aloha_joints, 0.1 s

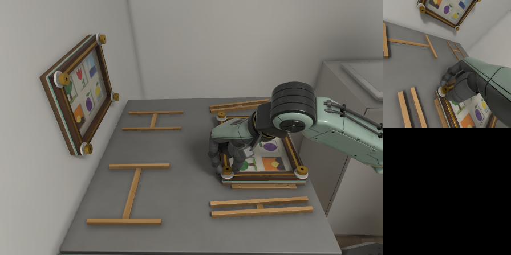R joints -52 19 101 -31 -95 46, 506 393 835, 3 -1 -100, 100 -6 3, 0, tips 4 43 148, 35 67 149, 8 54 83, -14 50 74. Torso joints 583. Base. Camera 186 765 1306, 63 -52 -58, -66 -75 -4
[-0.913, 0.329, 1.760, -0.548, -1.654, 0.800, 0.00, 0.004, 0.043, 0.148, 0.035, 0.067, 0.149, 0.008, 0.054, 0.083, -0.014, 0.050, 0.074, 0.583, 0.000, 0.000, 0.000]

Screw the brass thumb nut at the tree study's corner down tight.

[-0.913, 0.329, 1.760, -0.548, -1.654, 0.799, 0.00, 0.014, 0.049, 0.148, 0.031, 0.060, 0.147, 0.008, 0.054, 0.082, -0.014, 0.050, 0.074, 0.583, 0.000, 0.000, 0.000]
